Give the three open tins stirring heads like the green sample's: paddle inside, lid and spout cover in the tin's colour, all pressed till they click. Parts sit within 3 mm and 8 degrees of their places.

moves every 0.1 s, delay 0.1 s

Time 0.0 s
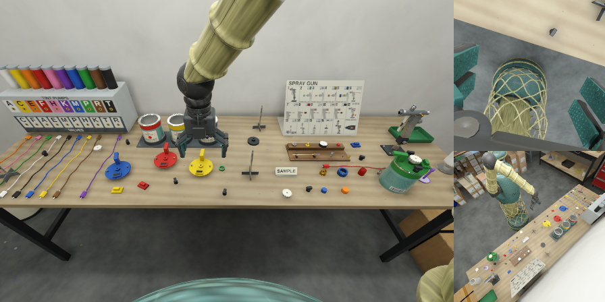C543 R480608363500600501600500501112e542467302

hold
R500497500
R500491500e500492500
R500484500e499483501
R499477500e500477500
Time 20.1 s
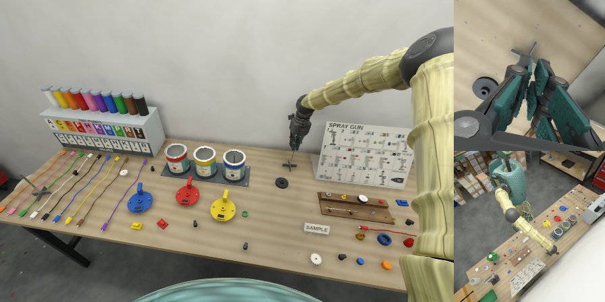C543 R585668441500600500599500510007e600535349

R495454500e503474488
R490445499500501500500e499469486
R481441499
R472443498
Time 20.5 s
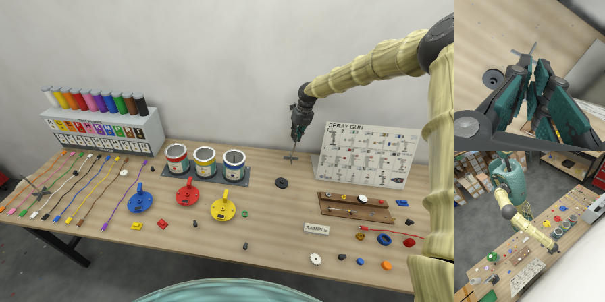C543 R583651441500600500600500509007e601525344

R462448498
R454455497500501500500
R447465496e473478496
R441472496499501500500e471483499
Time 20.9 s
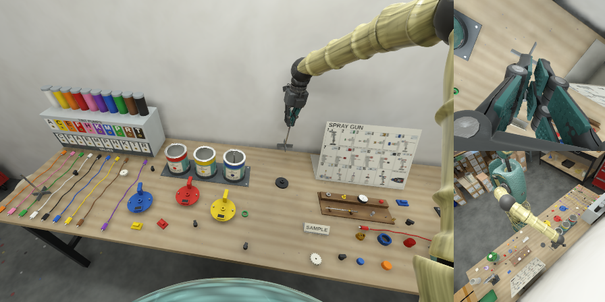C543 R565627440500600500600500508007e590508339

R439480496499501500500e467487502
R437487496e464490503
R436492495500501500500e463494504
R436495495
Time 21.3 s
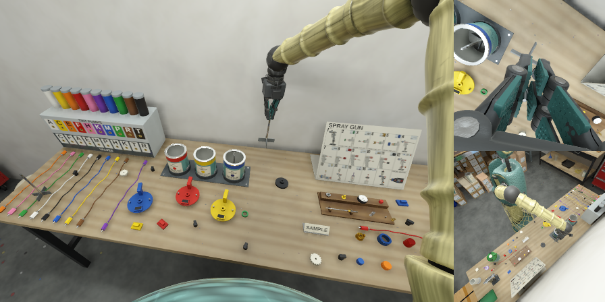C543 R542620438500600500600500507007e578505340

R437498495
R436500495500501501500
R436501495
R437502495500501500500e461507505
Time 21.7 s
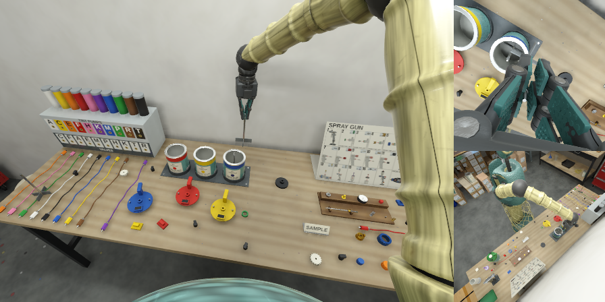C543 R514619436500600500600500506007e561504342

R436505495e460510506
R438508496500501500500e459512505
R441513496e461515505
R449517496
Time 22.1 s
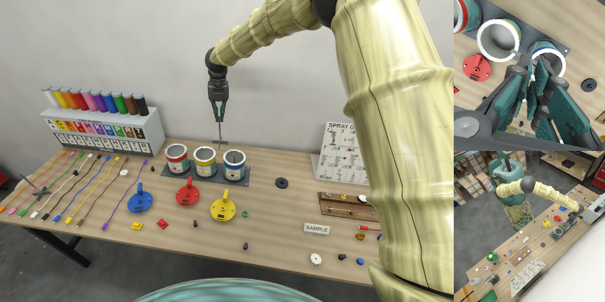C543 R483621434501600499600499504007e538510345

R465520497
R482518498501501501500
R494512499
hold
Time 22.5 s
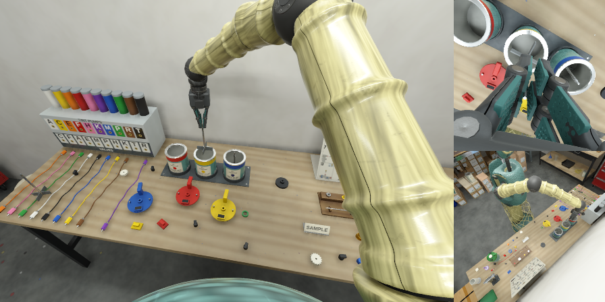C543 R471629433501600500600500504007e531514346

hold
R500499499
R500501499
R500508500
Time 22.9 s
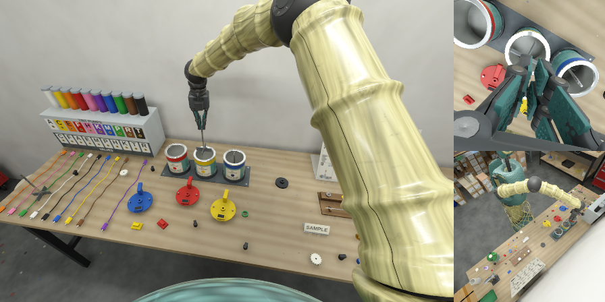C543 R470630433500600500600500503007e531515346

R500518500
R500528500
R500534500
R500537500
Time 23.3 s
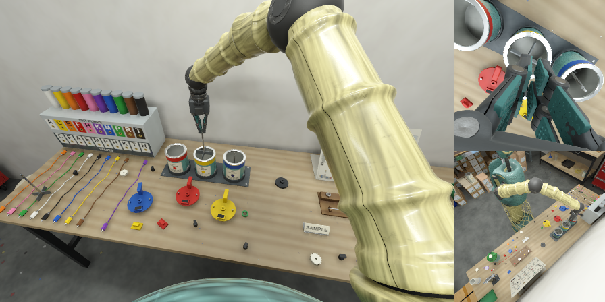C543 R470639433500600500600500504007e529520349

R500539499e497524511
R499538499
R500535500
R500528500
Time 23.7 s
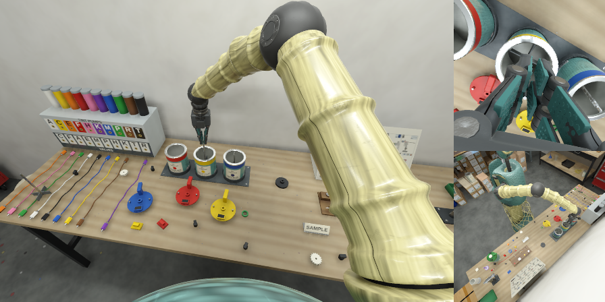C543 R470654433500600500600500504007e528528352

R500521500
R500514499
R500510499
R500507499
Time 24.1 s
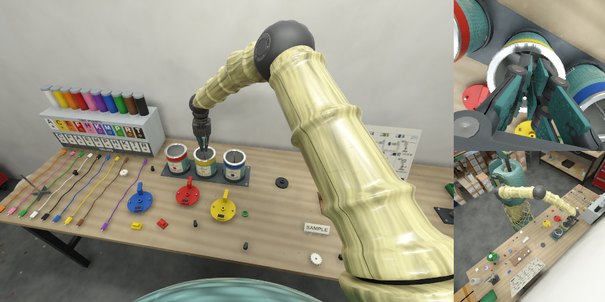C543 R470664433500600500600500504007e526534354

R500506500
hold
hold
R500500500
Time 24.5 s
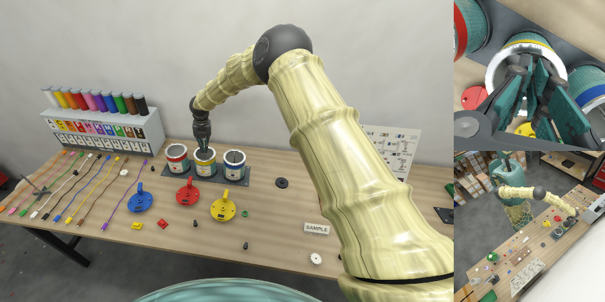C543 R470665433500600500600500504007e526536355

hold
hold
hold
R500500500500500500515
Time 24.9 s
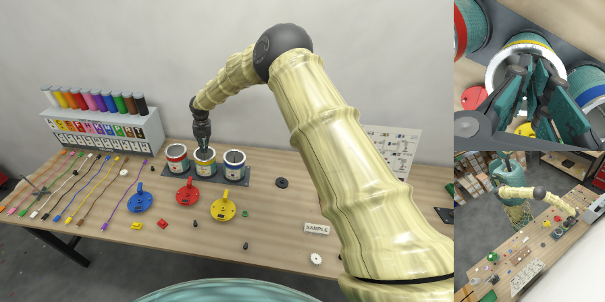C543 R470665433500600500600500504007e526535355

hold
hold
hold
hold
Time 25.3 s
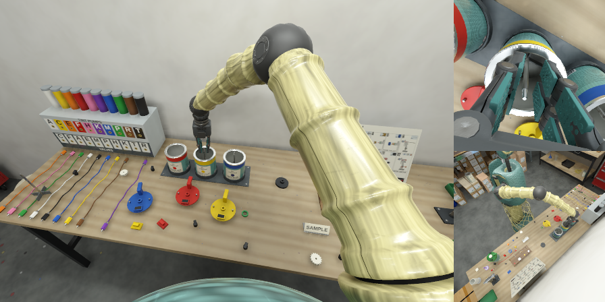C543 R470665433500600500600500504022e526535355

hold
R500490500
R499479499500500500518
R493470494
R484469487
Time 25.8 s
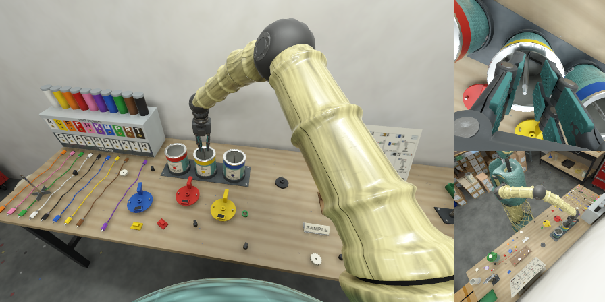C543 R470661433500600500600500504028e526532353

R470473478500499500500
R458481470500498500500
R452487465500498499500e473486485
R451492464499498499500e479493489
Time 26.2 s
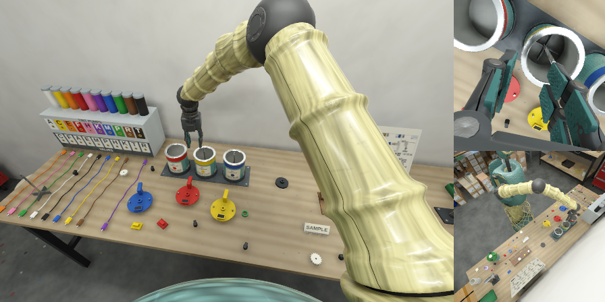C543 R458650424500600500600500505040e519523348

R453496465499498500500e486501496
R454498466500498501500e491505500
R456500467500498501500e494508502
R456501467500498500500e492512503
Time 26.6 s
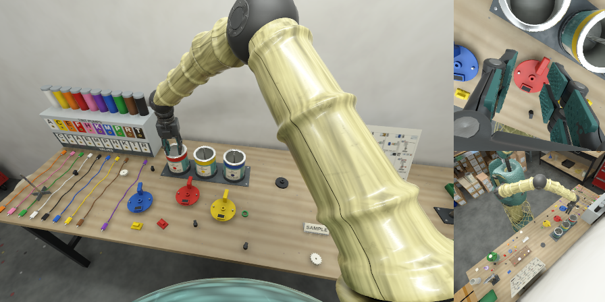C543 R438648409500600500600500508040e512521345

R455506467500498500500e489517504
R453510466500498501500e490525508
R453518465499498501500e489534510
R456524468499498500500e489544512
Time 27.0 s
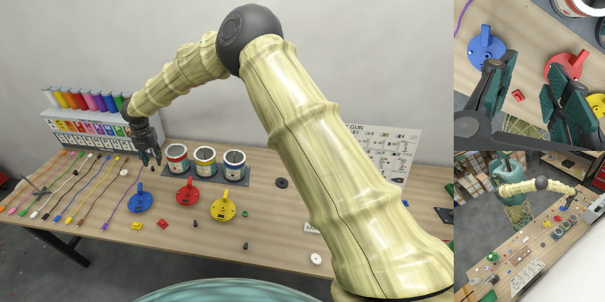C543 R418650394500600500599499511040e508529347

R461535471500497500500e488551512
R468543477e488553510
R478548483500498501500e492556510
R487547490e497554509
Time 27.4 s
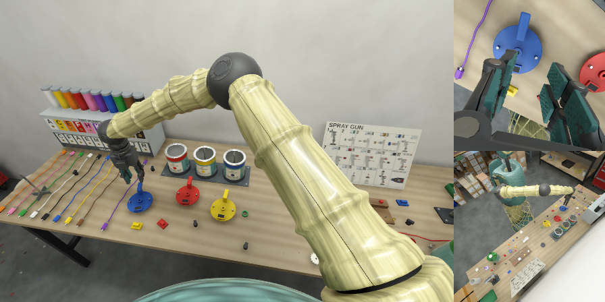C543 R401664382501600500599499514040e502550351

R495540495e501542506
R498527498e499527503
R500514499e501511501
Re501504501
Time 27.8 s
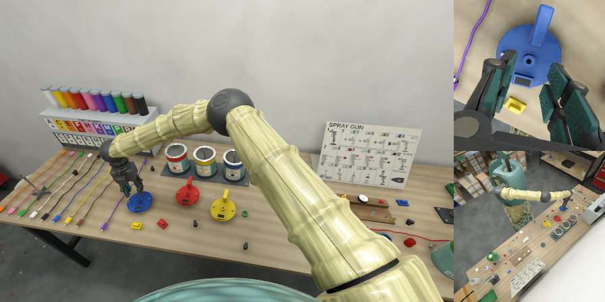C543 R397681379500600499599500515040e501568353

hold
hold
hold
hold
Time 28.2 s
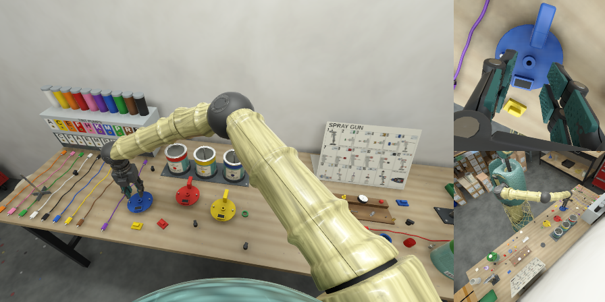C543 R397682379500600500599500515040e501570354

R500511499500499500500
R500522499
R499527499
R499526500e504530503
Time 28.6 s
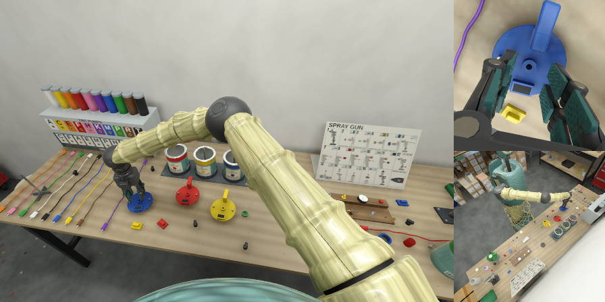C543 R397689379500600500599500516040e500572353

R500521500e507531503
R501516500
R500508500
hold
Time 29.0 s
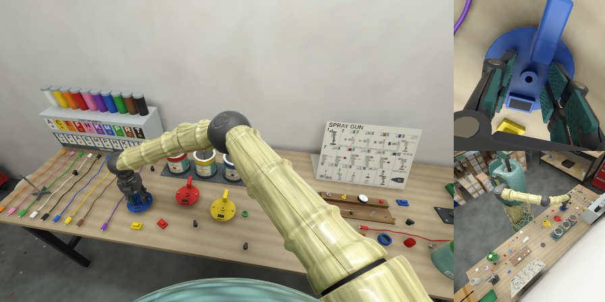C543 R397697379500600499599500516040e500583354

hold
R501499500500500500460
hold
hold
